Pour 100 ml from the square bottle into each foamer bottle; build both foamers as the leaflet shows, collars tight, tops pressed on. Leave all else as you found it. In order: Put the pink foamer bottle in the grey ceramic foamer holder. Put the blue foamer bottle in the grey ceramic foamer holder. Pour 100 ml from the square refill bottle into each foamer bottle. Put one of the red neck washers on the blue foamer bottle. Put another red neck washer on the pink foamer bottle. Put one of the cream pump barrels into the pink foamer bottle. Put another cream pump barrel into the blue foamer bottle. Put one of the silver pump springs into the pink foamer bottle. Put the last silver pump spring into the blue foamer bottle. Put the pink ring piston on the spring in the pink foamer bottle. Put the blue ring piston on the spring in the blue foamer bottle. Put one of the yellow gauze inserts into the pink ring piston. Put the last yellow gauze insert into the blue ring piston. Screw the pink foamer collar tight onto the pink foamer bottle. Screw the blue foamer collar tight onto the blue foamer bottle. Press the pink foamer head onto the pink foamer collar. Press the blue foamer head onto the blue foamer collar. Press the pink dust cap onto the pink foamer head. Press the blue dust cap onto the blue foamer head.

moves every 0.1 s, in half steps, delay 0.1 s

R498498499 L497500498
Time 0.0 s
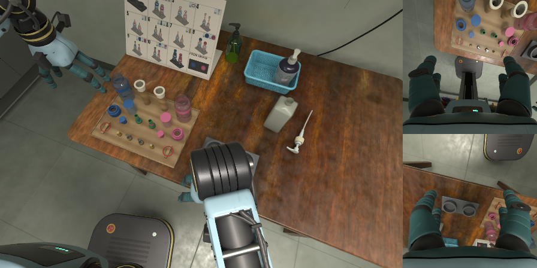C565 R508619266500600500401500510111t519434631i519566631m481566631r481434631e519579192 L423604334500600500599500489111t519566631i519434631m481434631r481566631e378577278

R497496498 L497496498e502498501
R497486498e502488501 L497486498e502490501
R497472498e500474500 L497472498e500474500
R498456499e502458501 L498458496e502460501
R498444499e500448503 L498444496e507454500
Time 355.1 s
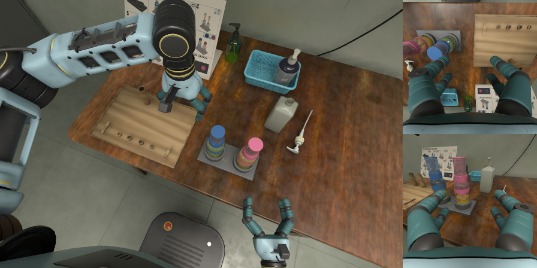C565 R547645263502506600600500498082t519451631i519549631m481549631r481451631e573602149 L492610319501600500407501536069t519543631i519457631m481457631r481543631e418574309

hold
hold
hold
hold
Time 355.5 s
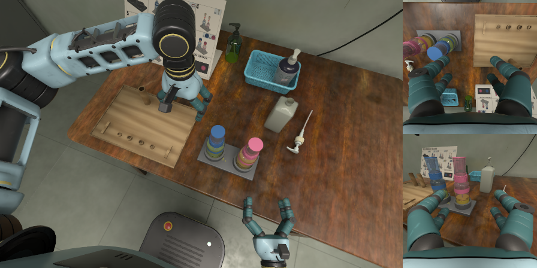C565 R547645263502506600600500498082t519451631i519549631m481549631r481451631e573602149 L492610319501600500407501536069t519543631i519457631m481457631r481543631e418574309

hold
hold
hold
hold
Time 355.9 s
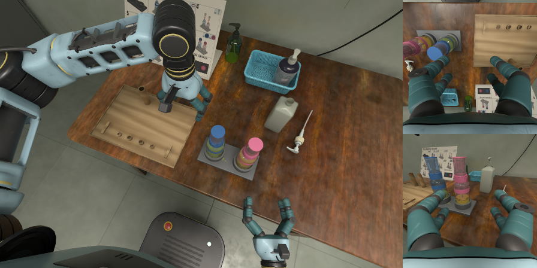C565 R547645263502506600600500498082t519451631i519549631m481549631r481451631e573602149 L492610319501600500407501536069t519543631i519457631m481457631r481543631e418574309

done
